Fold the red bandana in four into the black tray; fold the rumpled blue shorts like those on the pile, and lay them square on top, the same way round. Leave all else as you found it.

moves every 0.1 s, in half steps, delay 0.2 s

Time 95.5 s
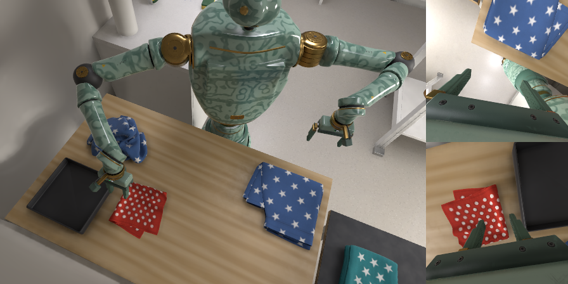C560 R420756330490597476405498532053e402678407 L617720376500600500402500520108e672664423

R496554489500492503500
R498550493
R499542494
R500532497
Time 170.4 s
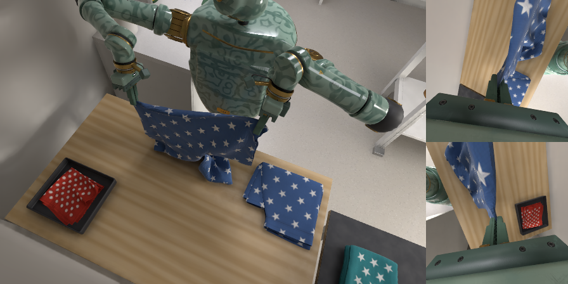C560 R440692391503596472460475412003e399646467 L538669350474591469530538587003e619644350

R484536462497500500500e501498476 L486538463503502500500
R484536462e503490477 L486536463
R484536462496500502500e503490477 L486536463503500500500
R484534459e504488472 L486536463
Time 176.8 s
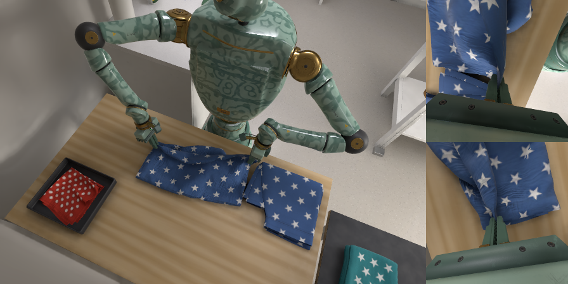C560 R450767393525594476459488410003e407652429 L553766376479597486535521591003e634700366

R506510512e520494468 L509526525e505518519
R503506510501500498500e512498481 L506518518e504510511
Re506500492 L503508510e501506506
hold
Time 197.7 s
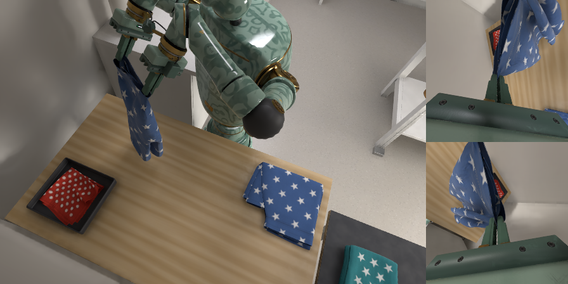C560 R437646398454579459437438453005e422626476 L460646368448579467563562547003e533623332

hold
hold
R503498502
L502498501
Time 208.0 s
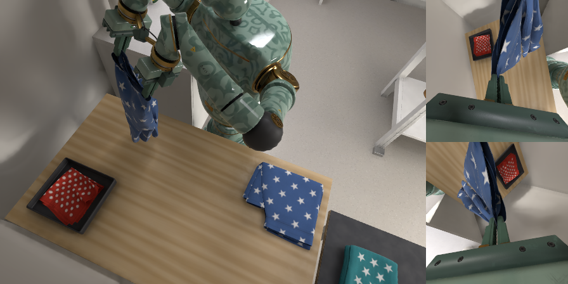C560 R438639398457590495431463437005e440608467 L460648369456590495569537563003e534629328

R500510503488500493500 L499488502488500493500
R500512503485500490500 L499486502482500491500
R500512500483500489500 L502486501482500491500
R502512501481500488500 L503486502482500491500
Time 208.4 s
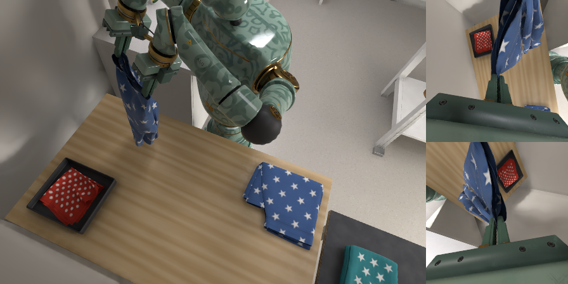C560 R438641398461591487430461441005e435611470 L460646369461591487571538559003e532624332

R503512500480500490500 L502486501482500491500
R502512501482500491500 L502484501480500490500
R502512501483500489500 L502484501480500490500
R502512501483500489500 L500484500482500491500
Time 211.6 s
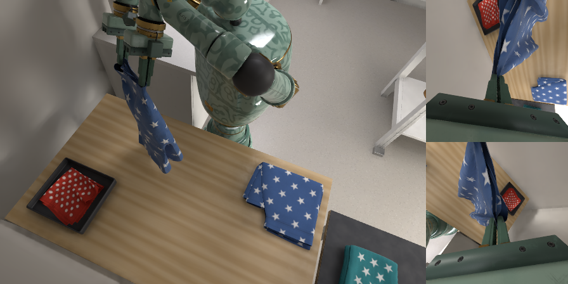C560 R438649398480586453421458456005e419629483 L460639369480586454579542544003e526608351

hold
hold
hold
hold
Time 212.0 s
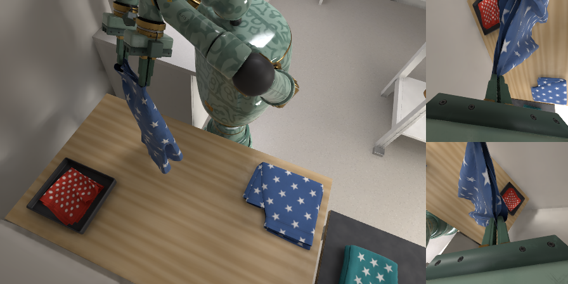C560 R438649398480586454421458456005e419629483 L460639369480586454579542544003e526608351

hold
hold
hold
hold
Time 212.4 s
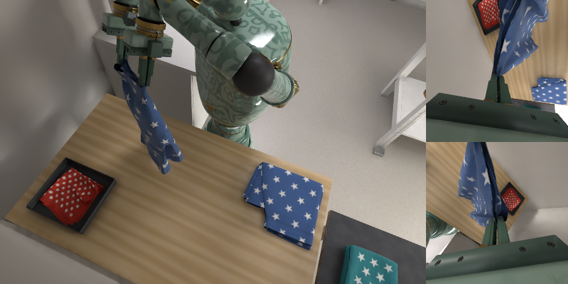C560 R438649398480586454421458456005e419629483 L460639369480586454579542544003e526608351

hold
hold
hold
hold
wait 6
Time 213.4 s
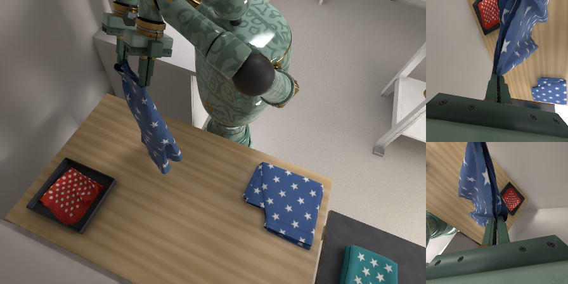C560 R438649398480586454421458456005e419629483 L460639369480586454579542544003e526608351

hold
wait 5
R500500500500494500500 L503498500500502500500
R500500500502486501500 L503500500500506500500
R500500500502476501500 L500502500502510501500
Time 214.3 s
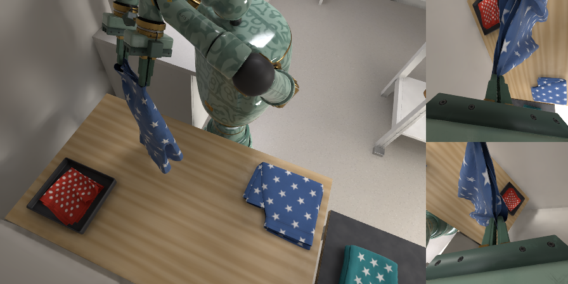C560 R438649398480586453421458455005e419629483 L460639369480586454579542544003e527608351

R502502501500472500500 L500504500502514501500
R502502501499470502500 L500504500502514501500
R500502500500468503500 L502502501500514500500
R501502498502468501500 L503504500500514500500
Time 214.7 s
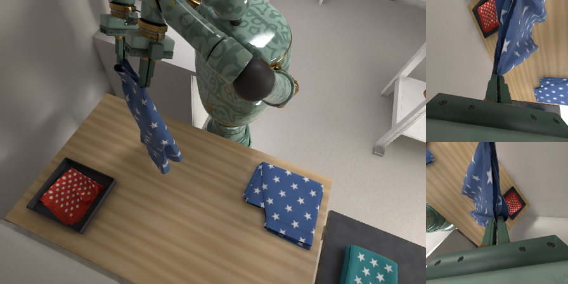C560 R438650398488586451431458442005e417634484 L460639369476587457583542538003e527611347

R503502500502468501500 L503504500502514501500
R502502501502468501500 L502504501502514501500
R500502503502470501500e491530493 L502502501502514501500
R500502503499470502500 L502504501500514500500
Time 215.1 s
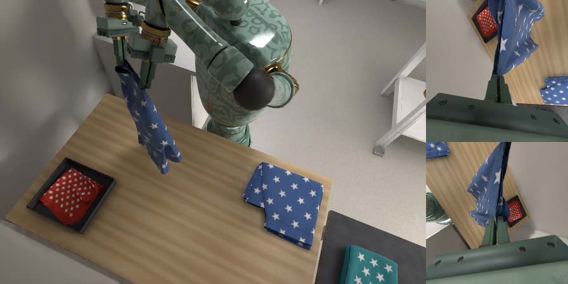C560 R438650398499587450447457426005e415639483 L460640369471587460586542529003e527614343

R502502501500468503500 L500504500500512500500
R502502501502472501500 L502502501502512501500
R502500501502476501500 L503502500502510501500
R502500501500482500500 L503502500500508500500
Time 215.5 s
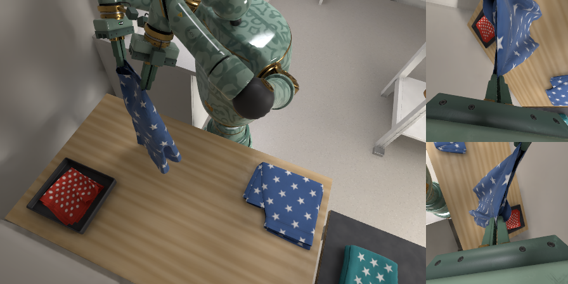C560 R438651398510587452466457416004e414644481 L460642369467587464588542521003e527617340

R500500503500488500500 L502500501500506500500
R499498504500494500500
R500498503
L503498500
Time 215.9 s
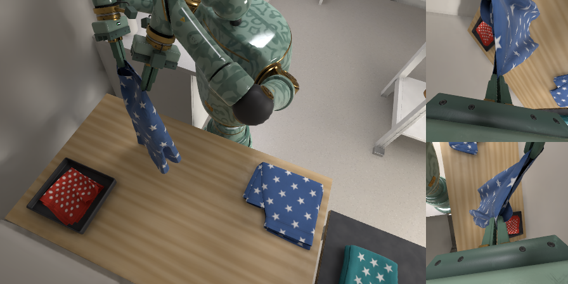C560 R438651398516587453476457413004e413646480 L460642369464587467589543516003e527619339

hold
hold
hold
hold
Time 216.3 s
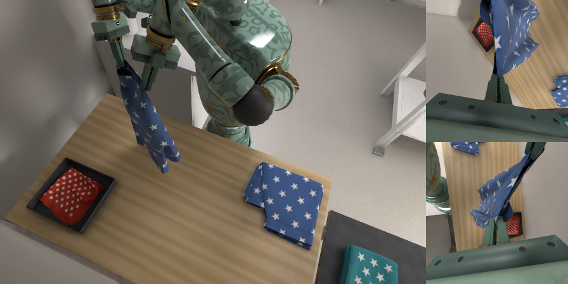C560 R438651398516587453476457413004e413646480 L460642369464587467589543516003e527619339

hold
hold
hold
hold
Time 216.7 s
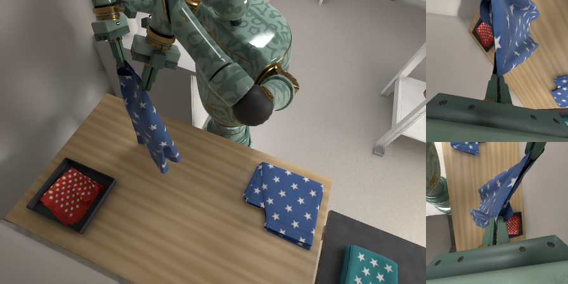C560 R438651398516587453476457413004e413646480 L460642369464587467589543516003e527619339

hold
hold
hold
hold
hold
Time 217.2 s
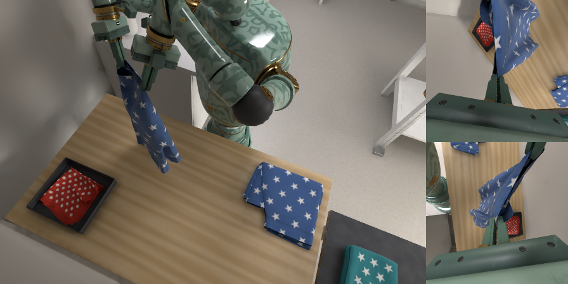C560 R438651398516587453476457413004e413646480 L460642369464587467589543516003e527619339

hold
B498502508
B493507523
B487512541
R510496497500498503500 B483516554
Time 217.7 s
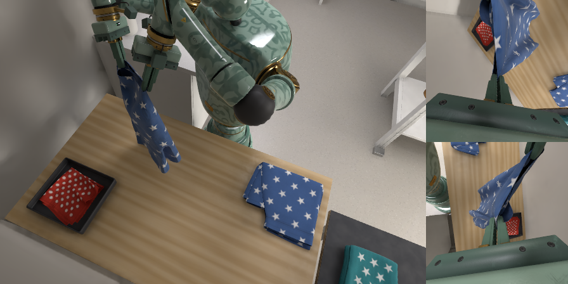C560 R442652394518587454480457412004e414646476 L465642366466587465588542520003e532619338

B481518561
R503498502 B481517559
B484514551
R498498506500500500500 B489511537
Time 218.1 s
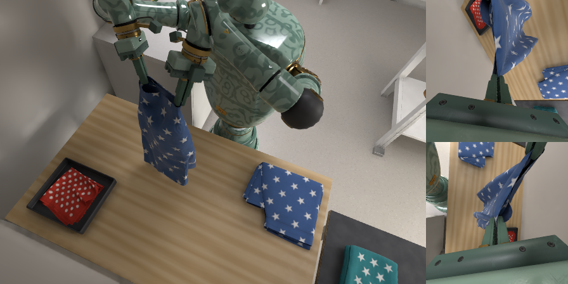C560 R466651377525587458497457410004e422646453 L494642353472587460583543535003e562619338

B494506520
B494501508
B486498509
B473496516
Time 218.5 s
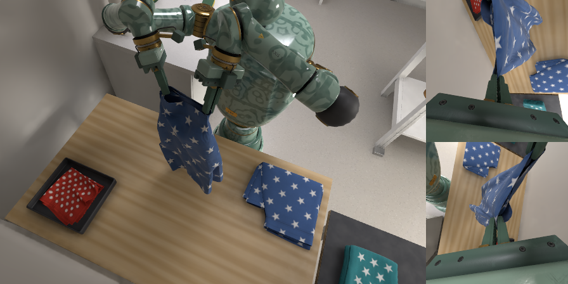C560 R473652373528587460502458409004e427646445 L502642351475587458581543540003e575619341

B461494524
B451492531
B443491537
B439490540
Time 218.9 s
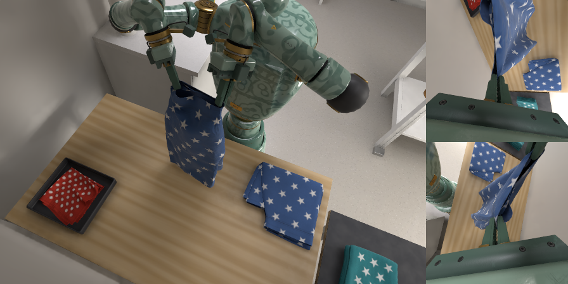C560 R486651382530587462508457410004e435646450 L516642362478587457578543545003e590619356

R499498504 B438489540
B440490539
B443491536
B450492532
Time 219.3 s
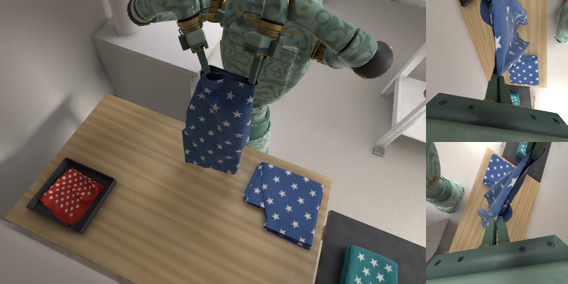C560 R509651401535587466520457412004e448646460 L542642385484587454572543555003e613619385

B460493526
B471495519
B484498510
hold
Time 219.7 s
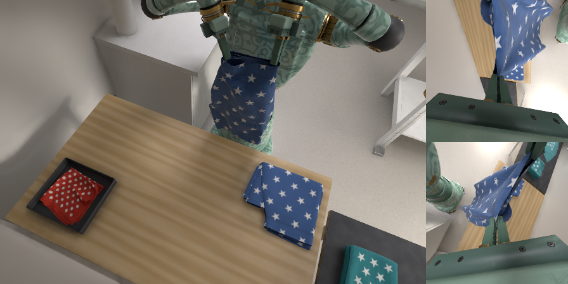C560 R520651412538587468526457413004e456646468 L553642399487587453568543560003e626619407

hold
hold
hold
hold
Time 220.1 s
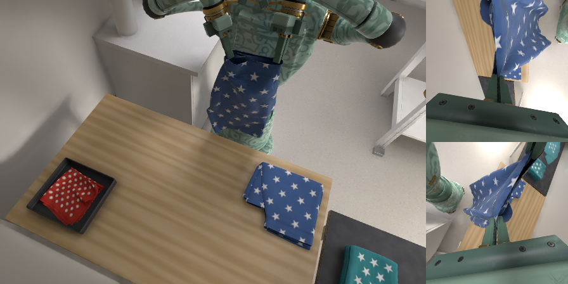C560 R520652411538587469526458413004e456646469 L554642398487587453567543560003e627619408

hold
hold
hold
hold
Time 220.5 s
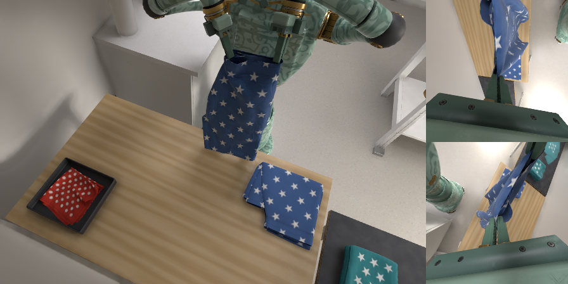C560 R520651412538587468526457413004e456646469 L554642399487587453567543560003e627619408

hold
hold
hold
hold
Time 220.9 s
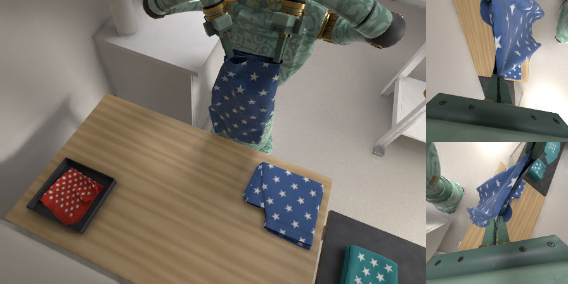C560 R520651412538587468526457413004e456646469 L554642399487587453567543560003e627619408

hold
hold
hold
hold
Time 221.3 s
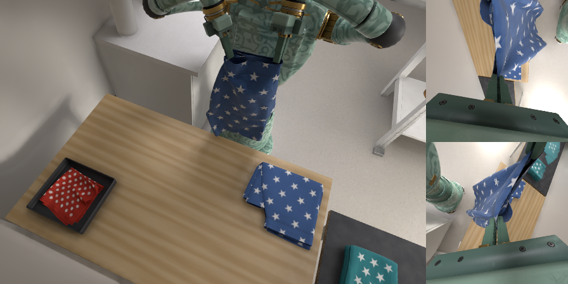C560 R520651412538587469526457413004e456646469 L554642399487587453567543560003e627619408

hold
hold
hold
hold
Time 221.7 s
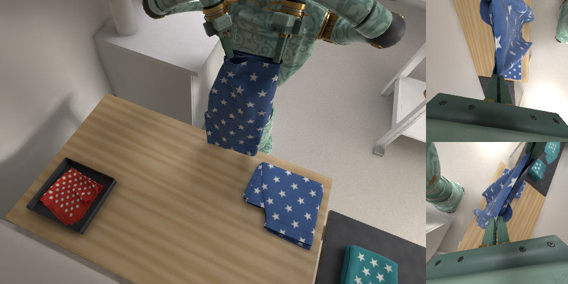C560 R520651412538587469526457413004e456646469 L554642399487587453567543560003e627619408

hold
hold
hold
hold
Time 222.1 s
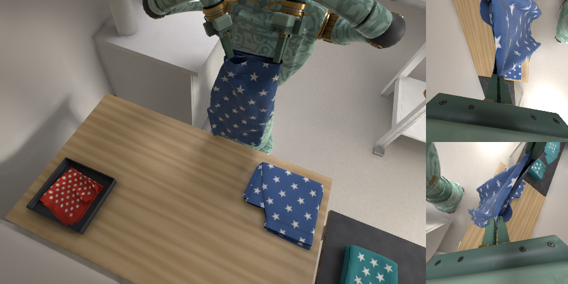C560 R520651412538587469526457413004e456646469 L554642399487587453567543560003e627619408

hold
hold
hold
hold
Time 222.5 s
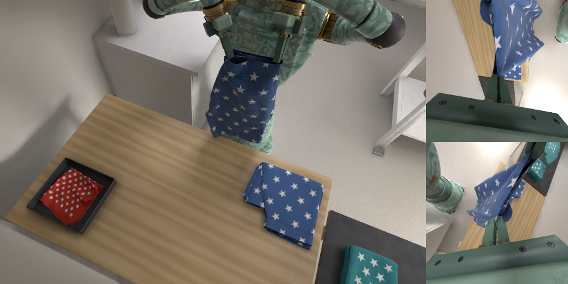C560 R520651412538587469526457413004e456646469 L554642399487587453567543560003e627619408

hold
hold
hold
hold
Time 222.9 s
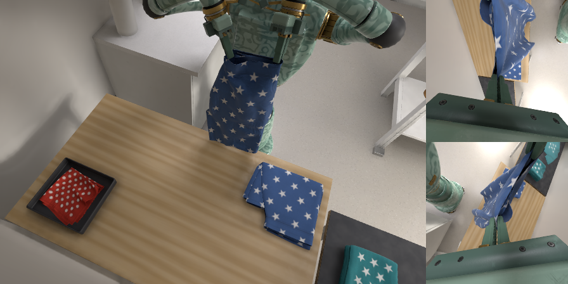C560 R520651412538587469526457413004e456646469 L554642399487587453567543560003e627619408

hold
hold
hold
hold
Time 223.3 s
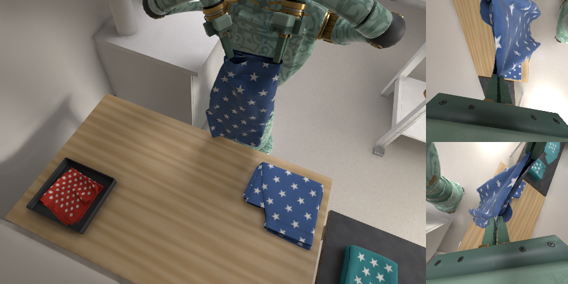C560 R520651412538587469526457413004e456646469 L554642399487587453567543560003e627619408

hold
hold
hold
hold
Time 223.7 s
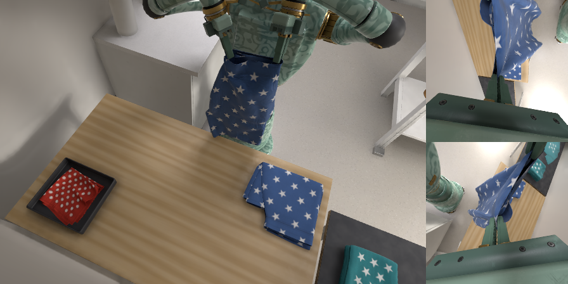C560 R520651412538587469526457413004e456646469 L554642399487587453567543560003e627619408

hold
hold
hold
hold
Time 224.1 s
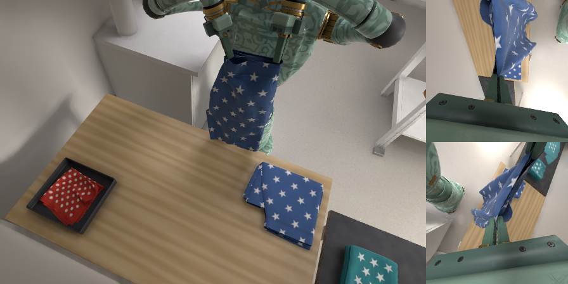C560 R520651412538587469526457413004e456646469 L554642399487587453567543560003e627619408

hold
hold
hold
hold
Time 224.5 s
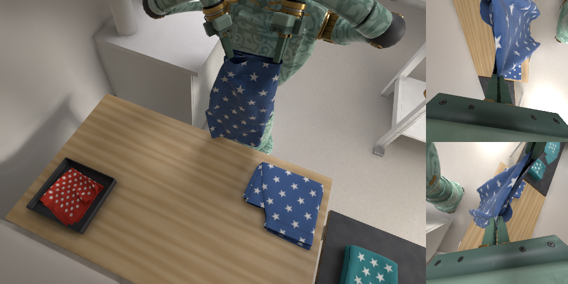C560 R520651412538587469526457413004e456646469 L554642399487587453567543560003e627619408

hold
hold
hold
hold
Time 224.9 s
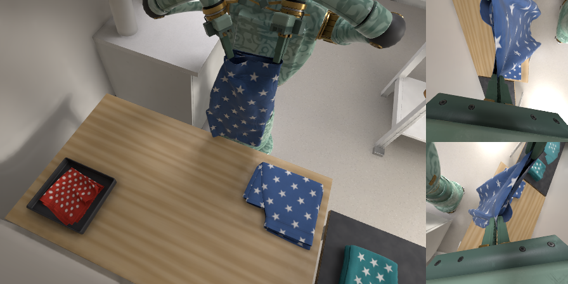C560 R520651412538587469526457413004e456646469 L554642399487587453567543560003e627619408

hold
hold
hold
hold
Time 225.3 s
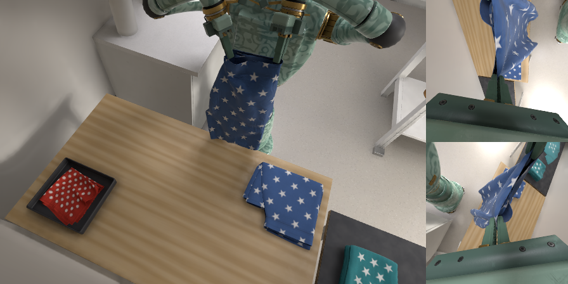C560 R520651412538587469526457413004e456646469 L554642399487587453567543560003e627619408

hold
hold
hold
hold
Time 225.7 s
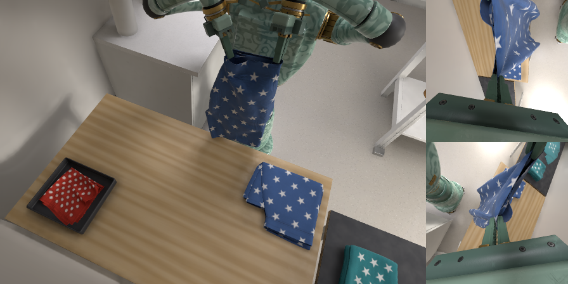C560 R520651412538587469526457413004e456646469 L554642399487587453567543560003e627619408

hold
hold
hold
hold
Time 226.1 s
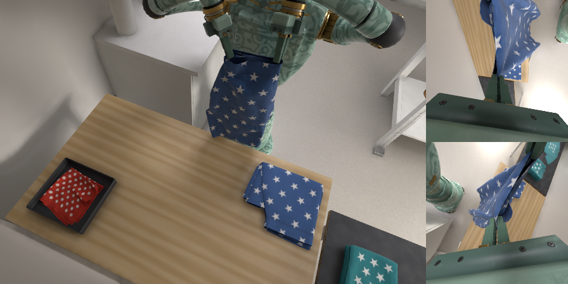C560 R520651412538587469526457413004e456646469 L554642399487587453567543560003e627619408

hold
hold
hold
hold
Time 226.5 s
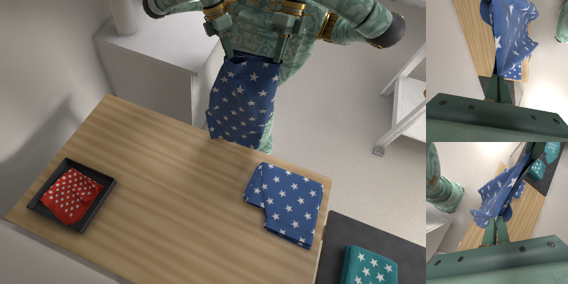C560 R520651412538587469526457413004e456646469 L554642399487587453567543560003e627619408

hold
hold
hold
hold
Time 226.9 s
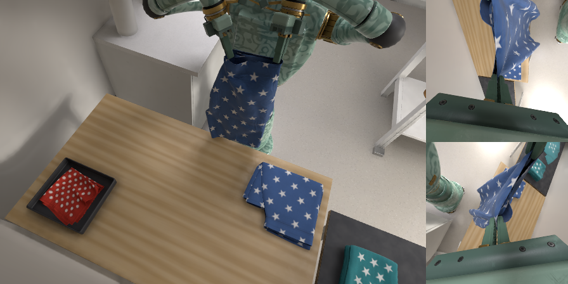C560 R520651412538587469526457413004e456646469 L554642399487587453567543560003e627619408

hold
R504500514500500500500 L504500514
R509500530 L509500527
R512500546 L515500542498502499500
R516504554501500498500 L519502550
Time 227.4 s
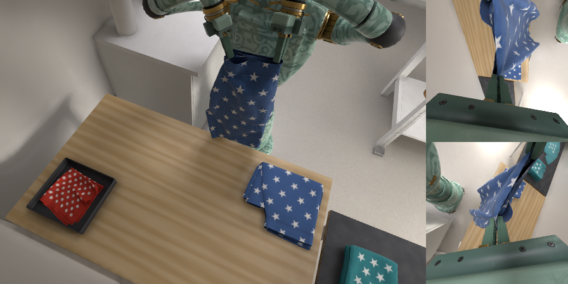C560 R521652415538587468526457413004e455646470 L555642401487587453567543560003e628618409

R517510556501502498500 L519508553
R516516554503502500500 L516514551500502497500
R508530542507500501500 L509528540502500494500
R500544528509498502500 L502542527503498492500
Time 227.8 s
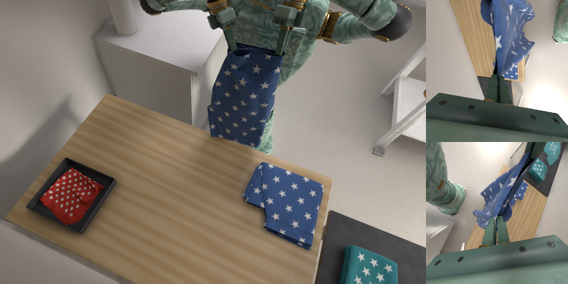C560 R524653424538587468524457413004e452645475 L558644411487587452568543559003e631614412

R496554515509496502500 L498550516506498492500e481514488
R495558509509496502500 L498556509506498492500
R497558508509498502500 L499556504505498494500
R499558507509498502500 L498556506505498494500
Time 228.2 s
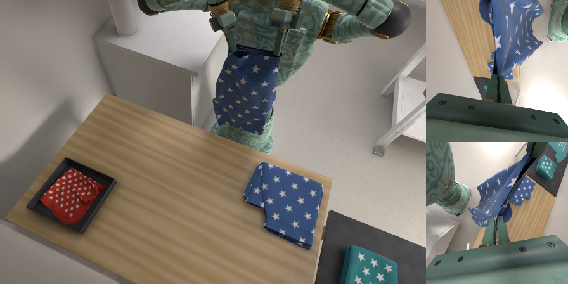C560 R525665430538589474526463411004e450651476 L558655416492589455570537561003e628616411

R499560507506498502500 L497558508505498494500
R496560505506498502500 L498558506502498494500
R496558505506498502500 L499556504502498494500
R496556505506498502500 L499556504504498495500e479532481
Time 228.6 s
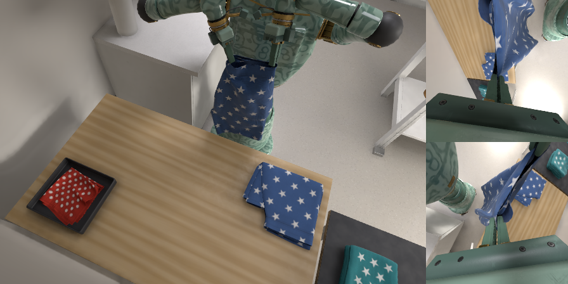C560 R524678431537590479527468409004e448659477 L558667417497590457571532563003e624620407

R498558506507496501500 L498556506504498495500e478536480
R498558506509496502500 L498556506504498495500
R496558505508498503500 L498556503505498494500
R498556503506498502500e500540503 L498554503505498494500
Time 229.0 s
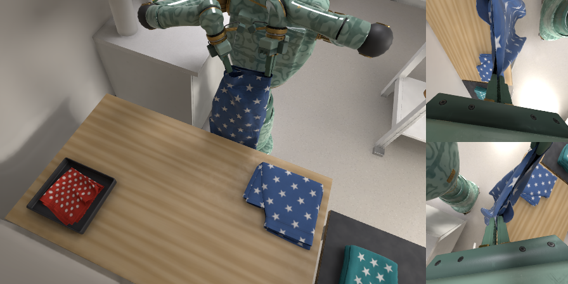C560 R524689432537591483529472408004e448667478 L557679418500591459571529565003e619627404

R498556503506498502500e503542502 L499556504504498495500
R496558502506498502500 L498556503505500497500
R497558500505498504500 L497554500505500497500
R497558500505498504500 L497554500504498495500
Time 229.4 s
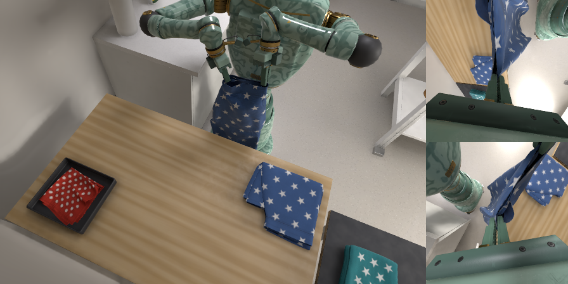C560 R523702432536593488530477408004e448676478 L556691418505593463571523567003e615635401

R496556499506498502500 L497554500504498495500
R494556498506498502500 L496554499505498497500e487546487
R495556496508498503500 L495554496505498497500e489552489
R494552495506498505500 L495554493504498495500e490548490
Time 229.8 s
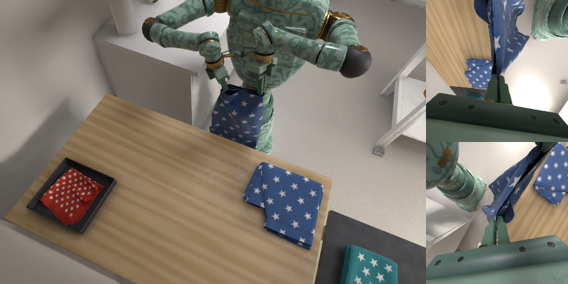C560 R522715432534594493532481407004e449683479 L555704418508594466571518568003e612644398

R490548490505500507500 L493554489505496497500e491550493
R485542483505504507500 L488550486508496499500
R481532475504506508500 L484546475509496502500
R478524467503508510500 L482538465508496503500
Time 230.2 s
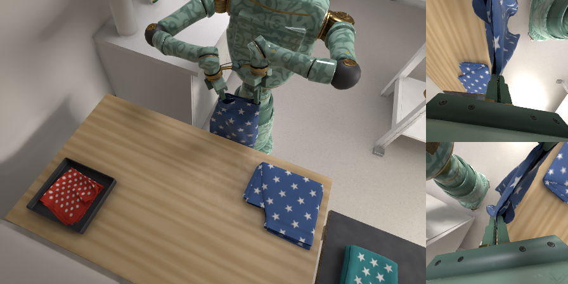C560 R520727430531595497533487406004e451688479 L554716416512595471570513571003e610655396

R474520462500508510500 L480530461506496505500
R475518460500506510500 L478526457506496505500
R475516457501508508500 L476524456508494503500
R473514456501508508500 L478524454508496503500
